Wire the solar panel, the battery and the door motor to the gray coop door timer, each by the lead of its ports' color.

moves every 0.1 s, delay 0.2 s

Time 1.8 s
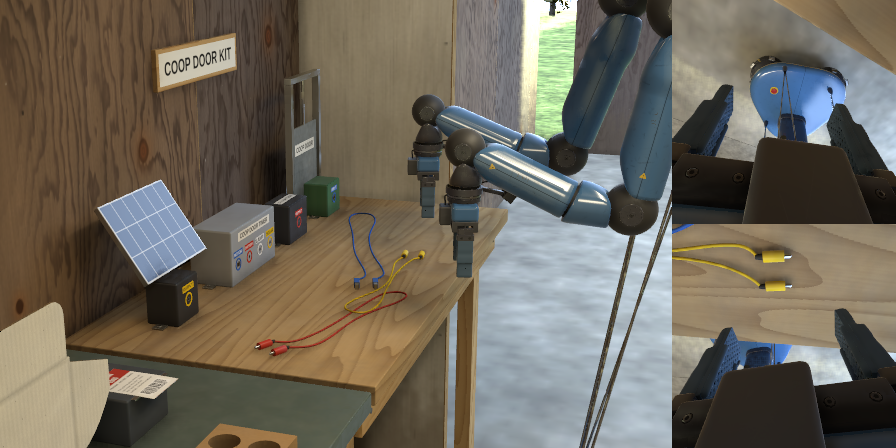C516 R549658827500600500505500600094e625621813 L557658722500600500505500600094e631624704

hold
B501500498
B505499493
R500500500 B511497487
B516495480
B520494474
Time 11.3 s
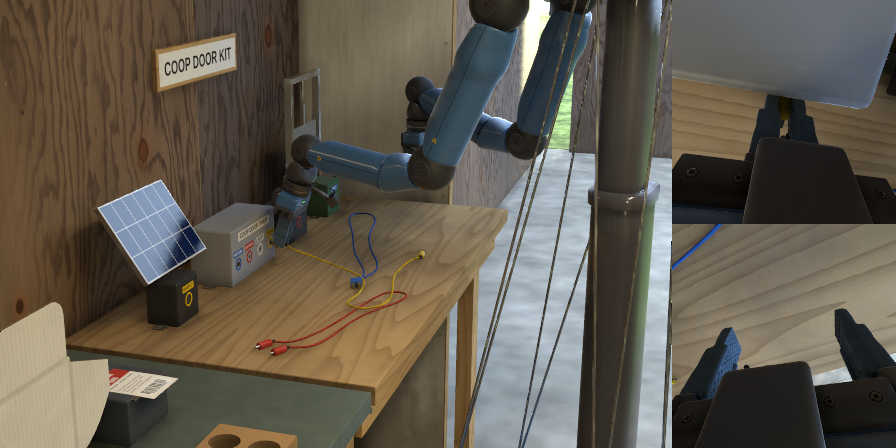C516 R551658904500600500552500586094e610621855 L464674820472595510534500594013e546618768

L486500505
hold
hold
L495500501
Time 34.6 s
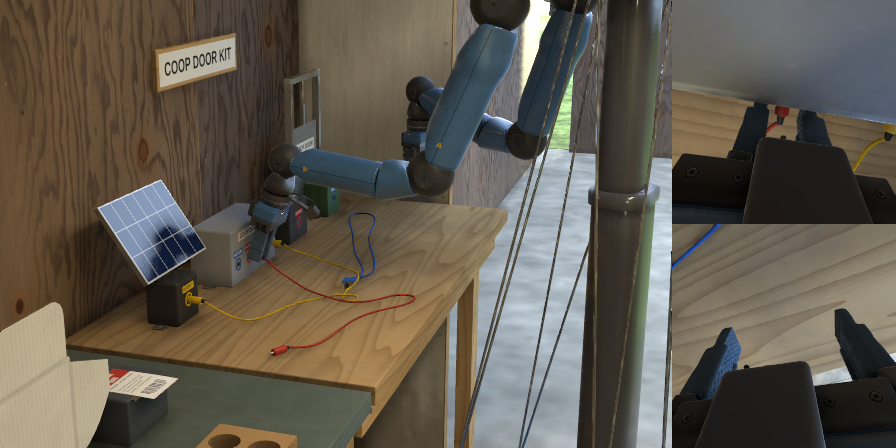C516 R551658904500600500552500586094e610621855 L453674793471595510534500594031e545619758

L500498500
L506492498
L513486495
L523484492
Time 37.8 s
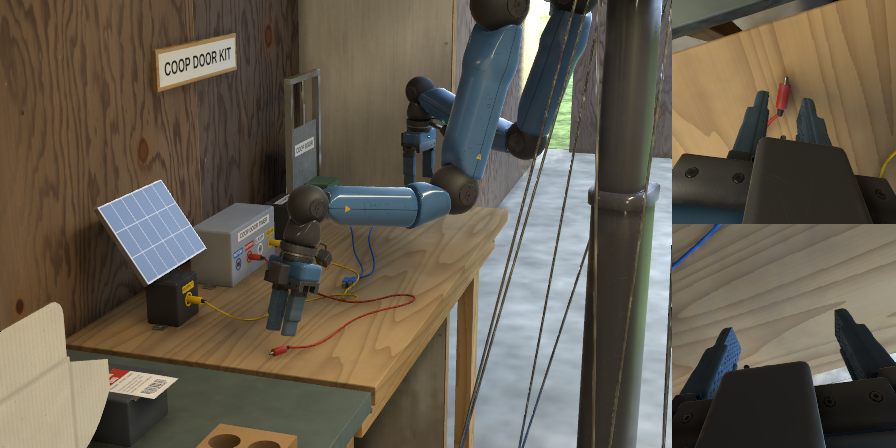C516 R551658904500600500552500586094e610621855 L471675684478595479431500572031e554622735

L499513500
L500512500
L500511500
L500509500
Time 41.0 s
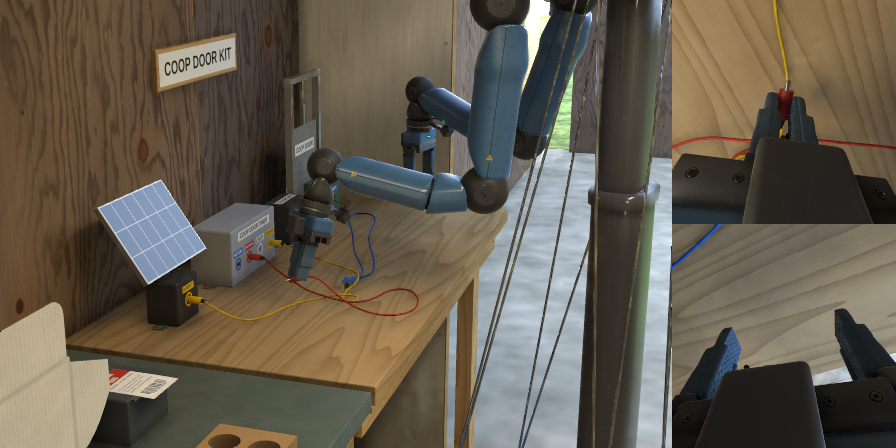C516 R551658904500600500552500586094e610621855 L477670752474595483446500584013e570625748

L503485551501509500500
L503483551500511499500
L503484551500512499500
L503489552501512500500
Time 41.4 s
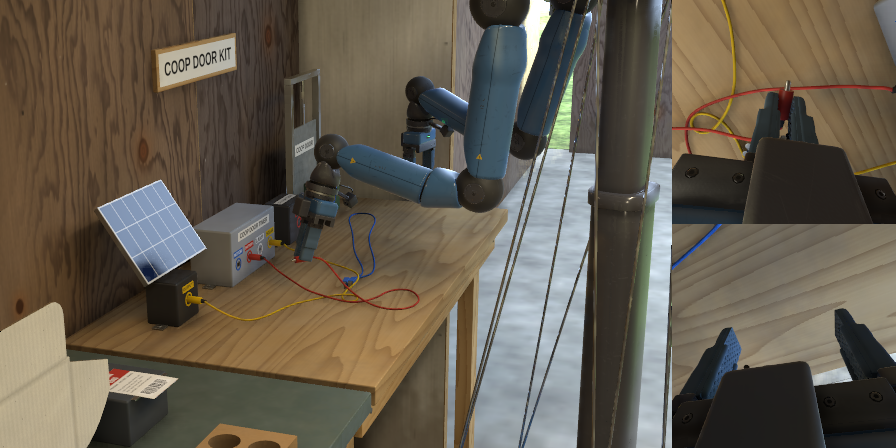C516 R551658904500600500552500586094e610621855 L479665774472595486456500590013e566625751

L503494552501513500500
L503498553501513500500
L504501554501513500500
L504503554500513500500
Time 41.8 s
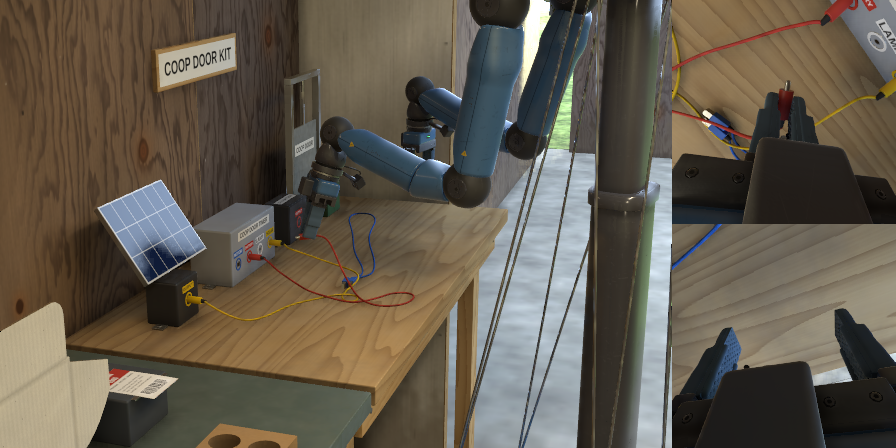C516 R551658904500600500552500586094e610621855 L481661798470595492474500597013e561623758

L504504553500513500500
L504505553501513500500
L504507553501513500500
L504508552501513500500
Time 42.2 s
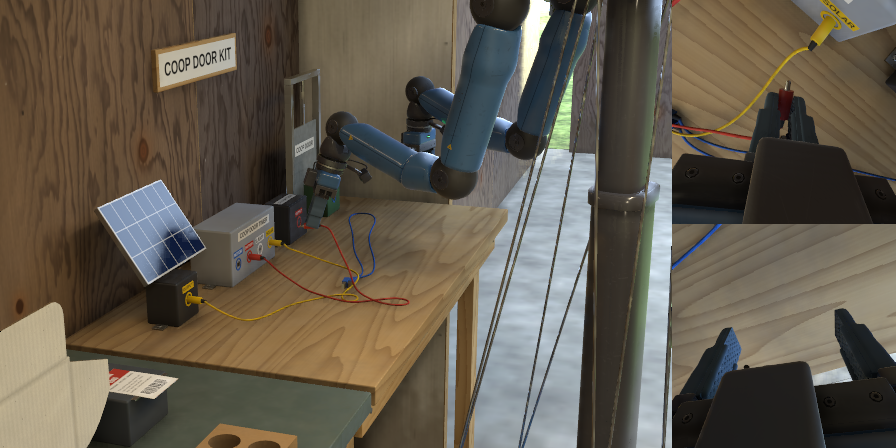C516 R551658904500600500552500586094e610621855 L483663821469595497493501600013e555620768

L504507550501512500500
L503505540500510500500
L502504527500507500500
L501502514
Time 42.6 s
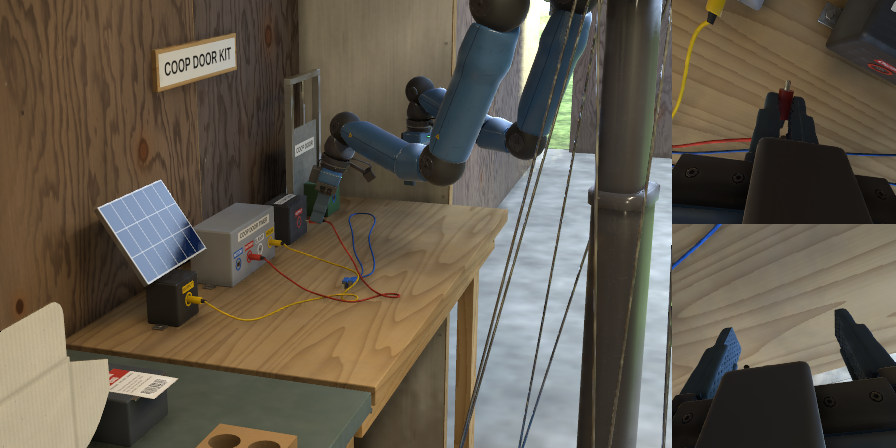C516 R551658904500600500552500586094e610621855 L485666844469595503512500599013e551616779

L501500504501501500500
hold
hold
hold
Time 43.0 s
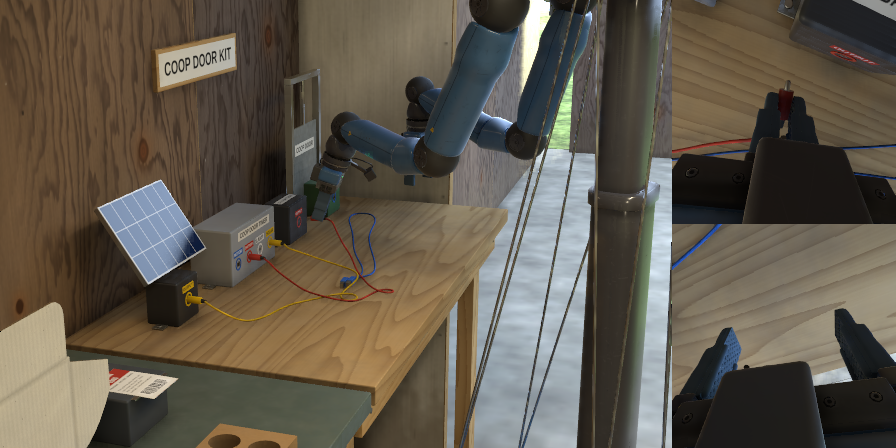C516 R551658904500600500552500586094e610621855 L486667849469595505517500599013e550615781

hold
L501503509500505500500
L502506518500510500500
L501509524500511500500
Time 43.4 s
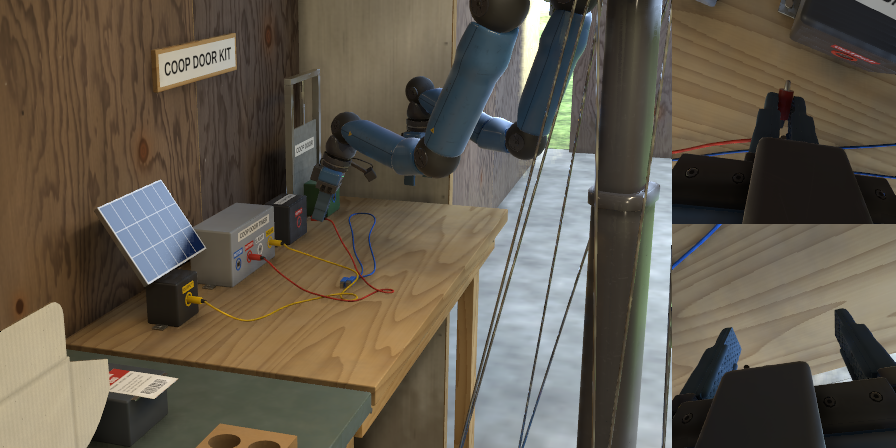C516 R551658904500600500552500586094e610621855 L486668851470595506520500598013e550614782

L498511525500510500500
L492511520500507500500
L488509512
L488504506
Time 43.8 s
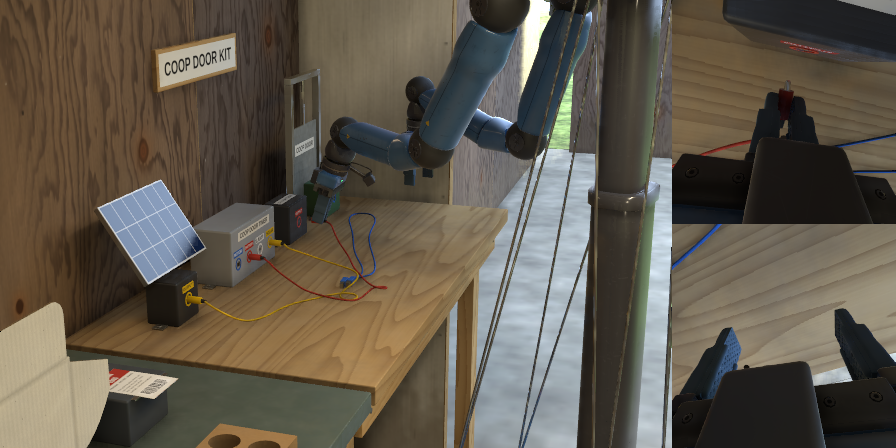C516 R551658904500600500552500586094e610621855 L485673861471595510533500594013e546609789

L489500504
L490499503
L492500502
L492500502
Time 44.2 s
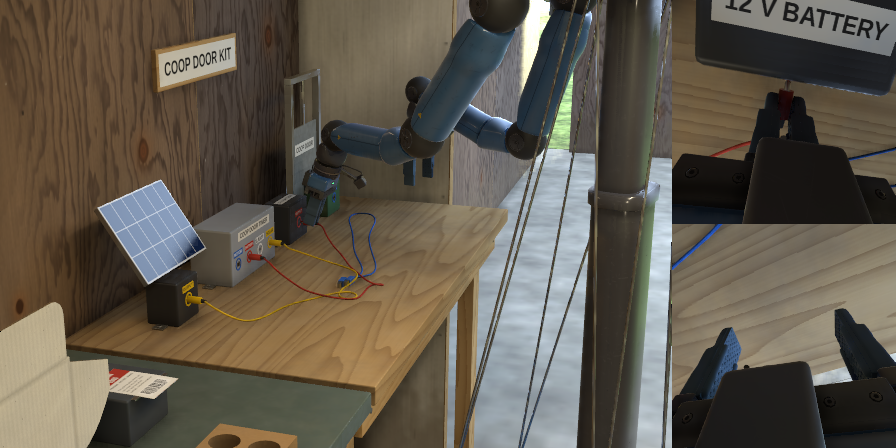C516 R551658904500600500552500586094e610621855 L480674863471595510534500594013e542606793

L491499503
L489499504
L487500504
L488500504
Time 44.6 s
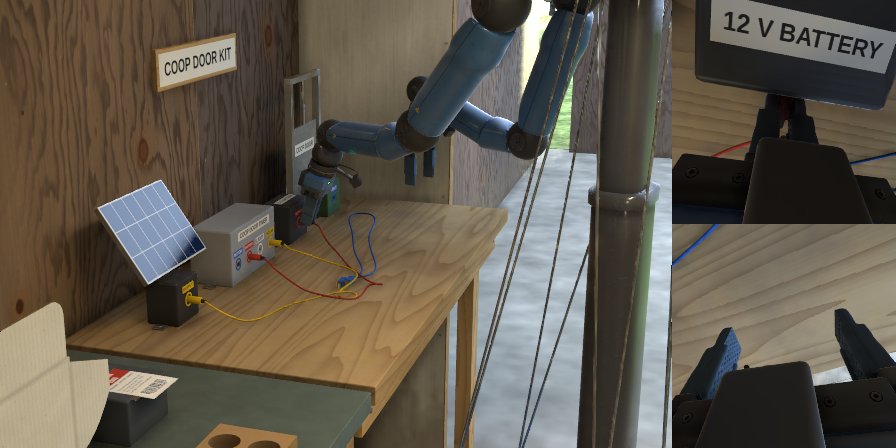C516 R552657904500600500552500585094e611621855 L478674864472596510534500594013e540603795

hold
L494499502
L498499500
L501499499
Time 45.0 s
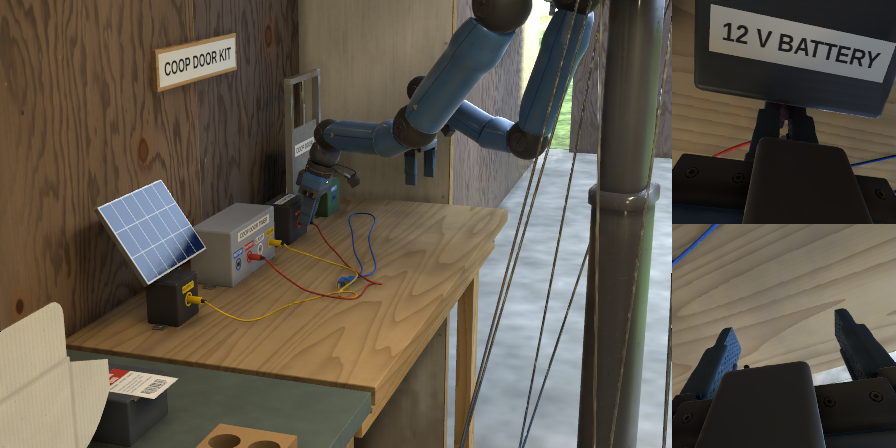C516 R551658904500600500552500586094e611621855 L477674864472596510534500594013e539602795

L502499499
L502499499
hold
L502499499
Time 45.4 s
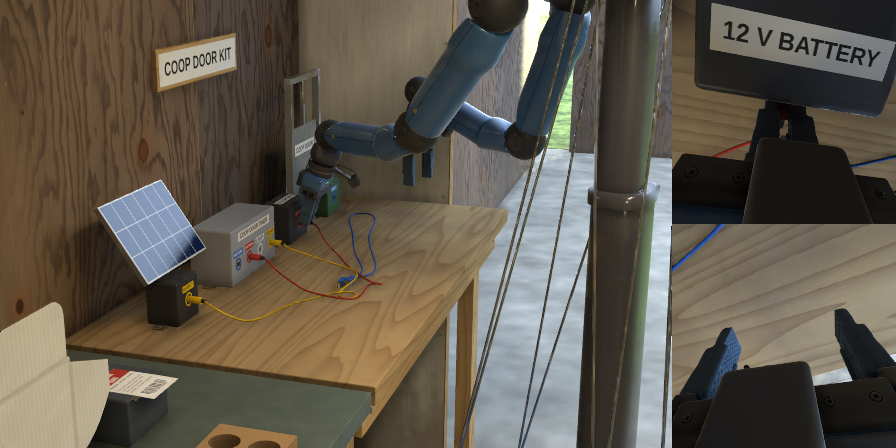C516 R550658904500600500552500586094e610621855 L477674864471595510534500594013e541604794

hold
L501499500
hold
hold
hold
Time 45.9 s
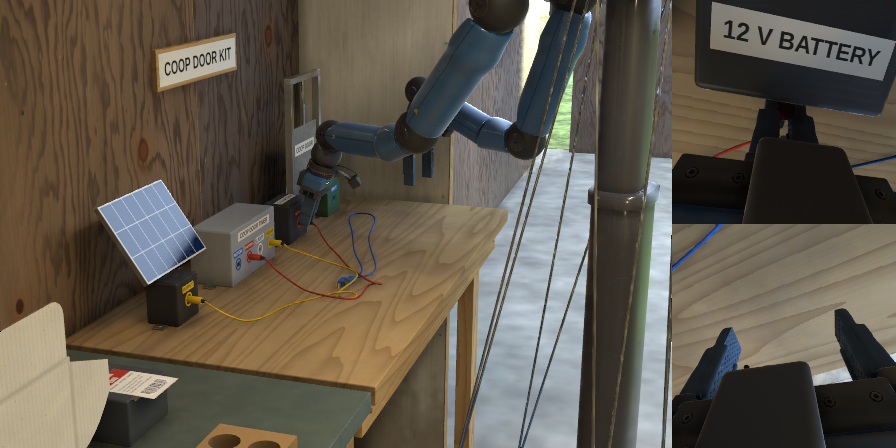C516 R551658904500600500552500586094e610621855 L477674864471595510534500594013e541604794

L500500500
hold
hold
hold
L500500500500500500517
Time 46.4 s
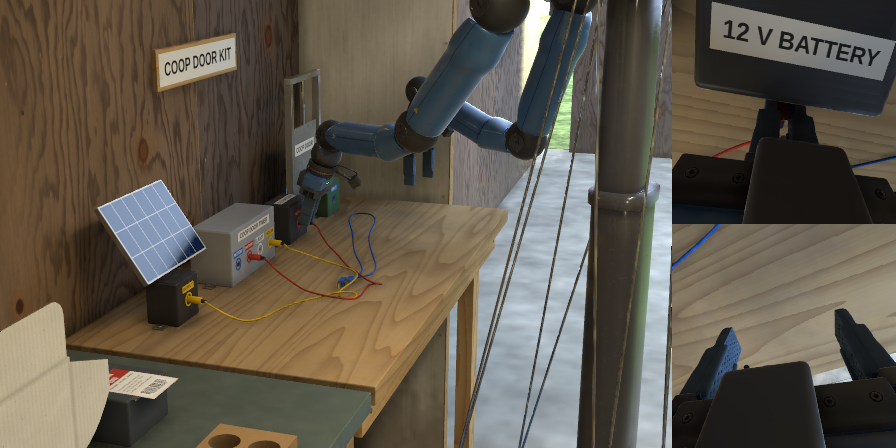C516 R551658904500600500552500586094e610621855 L477674864471595510534500594013e541603794

L501499500
L502499499
hold
hold
hold
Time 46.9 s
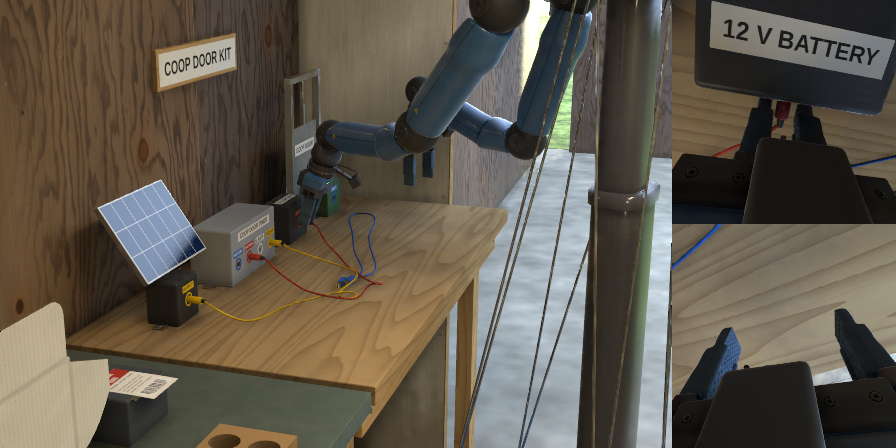C516 R551658904500600500552500586094e610621855 L478674864471595510534500594030e541604794

L499500500
hold
L499499500
L503495499
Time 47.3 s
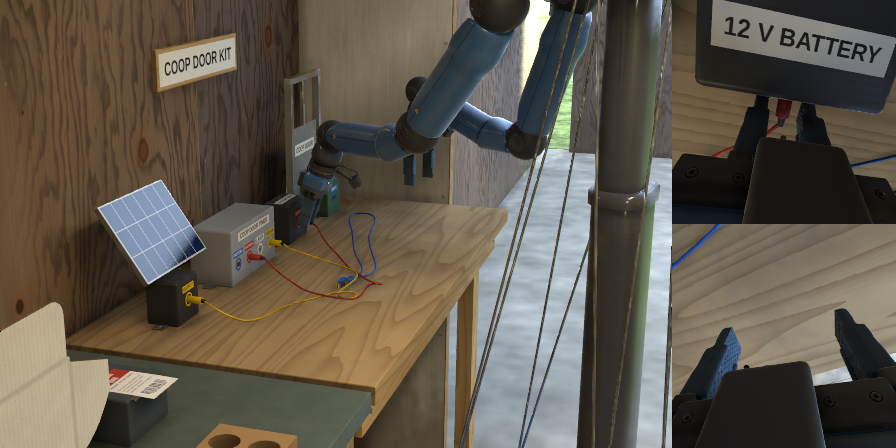C516 R551658904500600500552500586094e610621855 L478674864471595510534500594030e541604794

L508489497
L516486495
L524486492
L526489491
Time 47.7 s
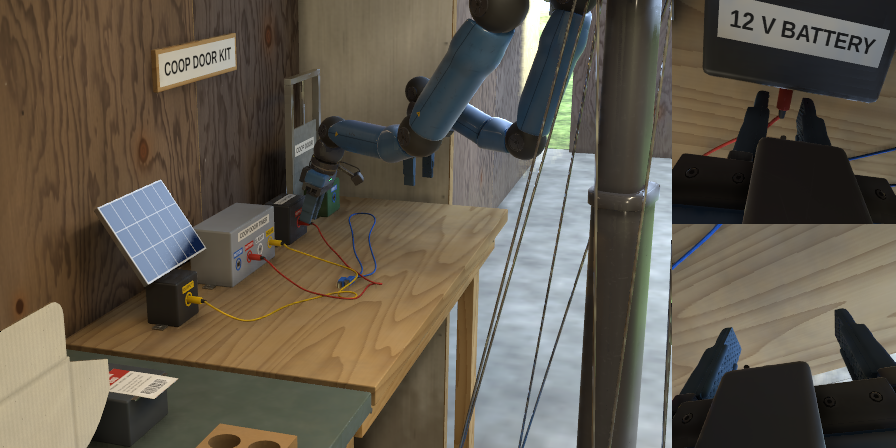C516 R551658904500600500552500586094e610621855 L481670863471595510534500594030e544607791

L523492492
L515496494
L506499497
hold
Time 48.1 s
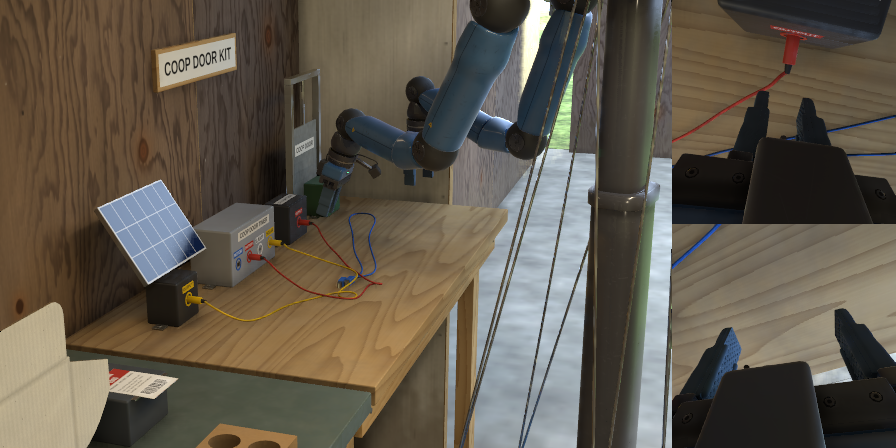C516 R551658904500600500552500586094e610621855 L491666859471595511534500594030e551613785

hold
hold
B500501504
B499503514
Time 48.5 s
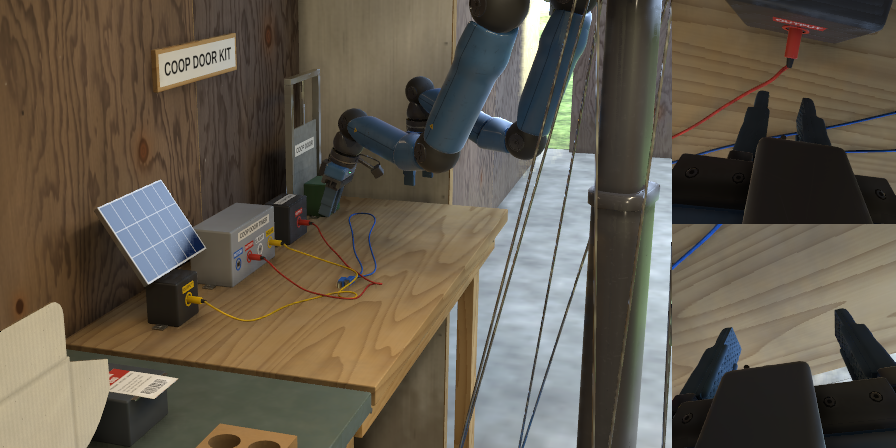C516 R551658904500600500552500586094e610621855 L491667859471595510534500594030e551613785

B498506527
B497509539
B497511550
B496513560
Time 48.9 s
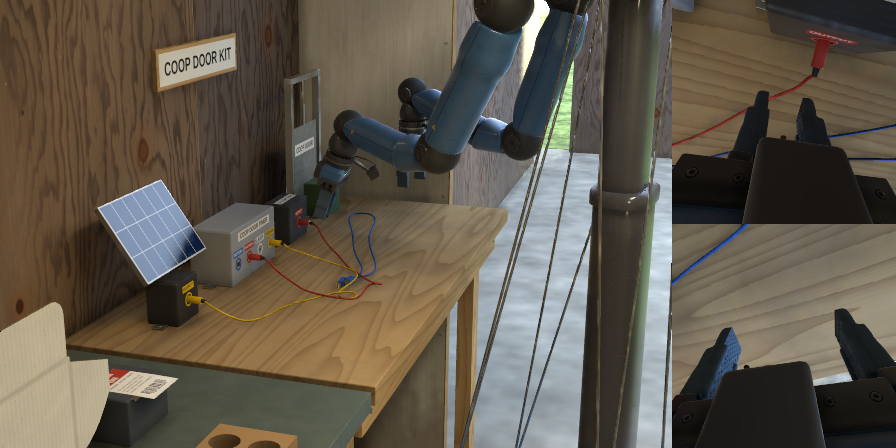C516 R541658896500600500545500589094e604621852 L485666847470595508526500596030e550613778

B495515567
B495516571
B495516574
L501499500 B494516573
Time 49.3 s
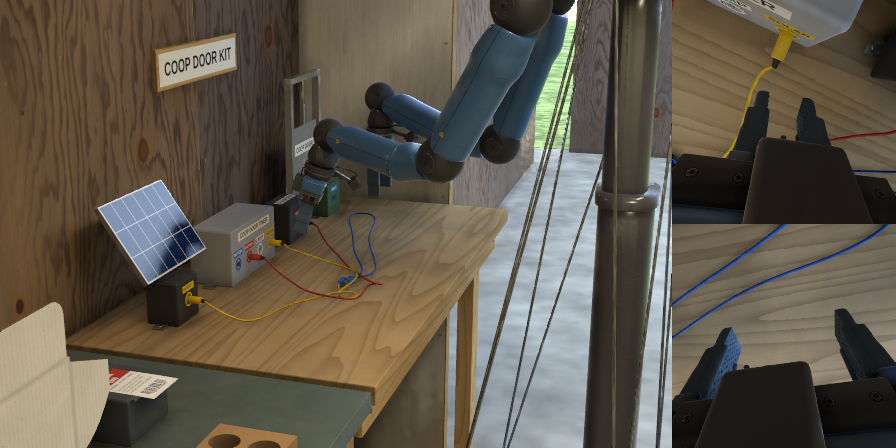C516 R519658871500600500526500596094e589621841 L473667812469595502507500600030e551613757

B494515570
B495514565
B496512557
B497510546
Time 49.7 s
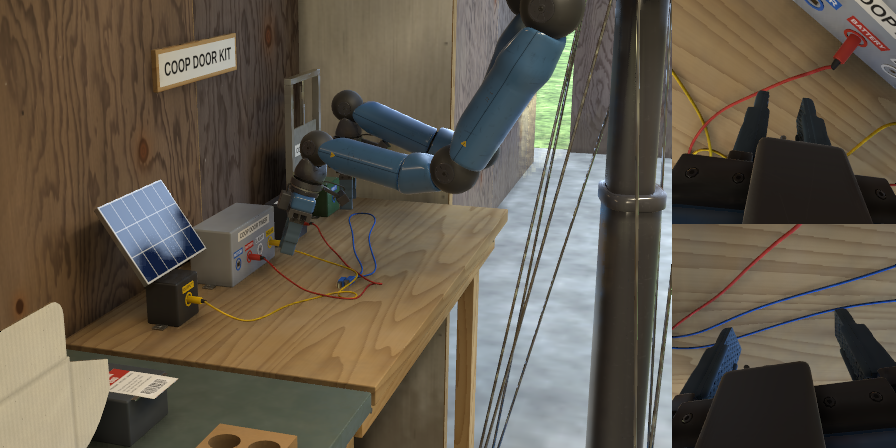C516 R501658840500600500505500600094e576621826 L469667772470595495485500599030e557613736

B498507535
B499505523
B500502510
hold
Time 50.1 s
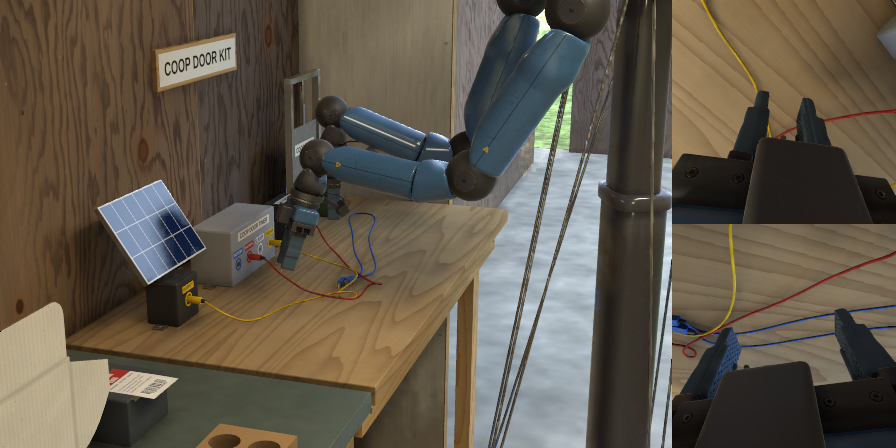C516 R494658822500600500494500600094e571621817 L471666751470595492474500596030e562613725

hold
hold
hold
hold
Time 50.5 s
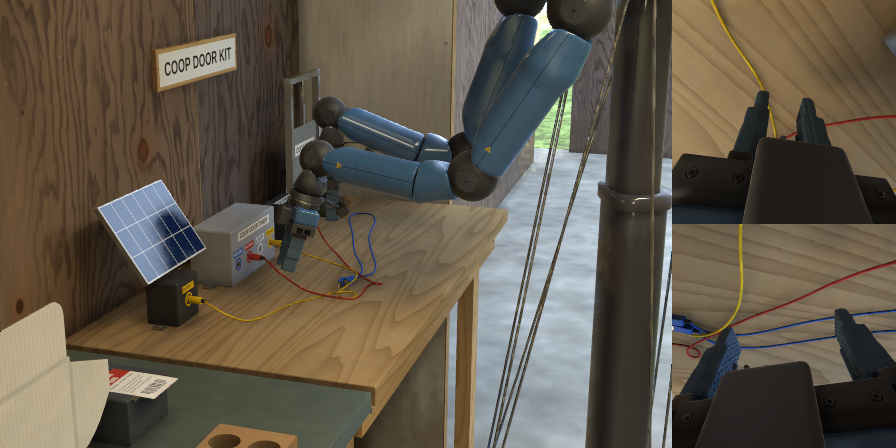C516 R494658823500600500493500600094e570621817 L470666752470595492473500596030e562613725

L505500502501494499500
L510501506503487497500
L515502511505481496500
L519503514506476495500
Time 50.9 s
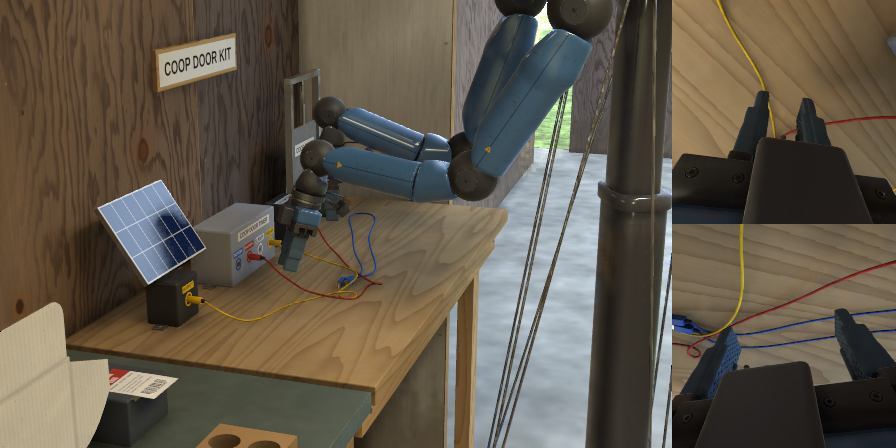C516 R494658822500600500493500600094e570621817 L474667753474596491461498592030e562613726

L521504515506474494500
L521503515506473493500
L522503515506473493500
L523504516506473494500
